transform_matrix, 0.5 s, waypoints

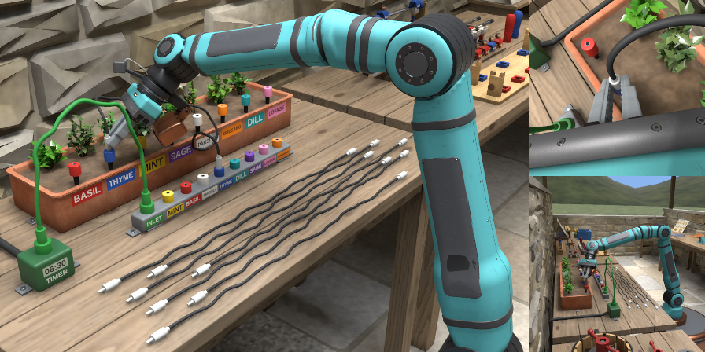R 817 261 948, 27 65 -71, 93 -38 0, 12. Camera -297 969 1527, 61 -65 -46, -72 -69 1
matrix: 0.272 0.925 0.265 0.817 0.661 -0.380 0.648 0.261 0.700 -0.001 -0.714 0.948; gripper: 0.012

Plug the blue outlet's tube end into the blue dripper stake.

matrix: 0.286 0.925 0.249 0.819 0.691 -0.380 0.615 0.265 0.664 -0.004 -0.748 0.922; gripper: 0.000
